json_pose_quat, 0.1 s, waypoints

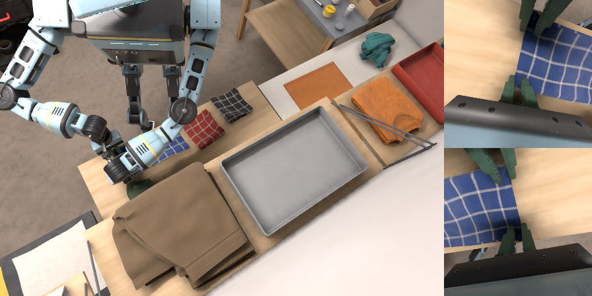R 423 -120 775, 13 16 -98, 49 -87 -7, 15. L 514 -69 775, -23 -4 -97, -50 86 8, 16. Base. Camera 856 187 1988, -35 11 -93, 4 99 10
{"right": {"position": [0.423, -0.120, 0.775], "rotation": [0.060, -0.963, -0.249, -0.083], "gripper": 0.015}, "left": {"position": [0.514, -0.069, 0.775], "rotation": [0.116, 0.260, -0.958, -0.010], "gripper": 0.016}, "base": [0.000, 0.000, 0.000]}

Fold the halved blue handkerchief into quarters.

{"right": {"position": [0.421, -0.116, 0.773], "rotation": [0.081, -0.962, -0.251, -0.076], "gripper": 0.008}, "left": {"position": [0.512, -0.065, 0.773], "rotation": [0.122, 0.262, -0.957, -0.031], "gripper": 0.008}, "base": [0.000, 0.000, 0.001]}
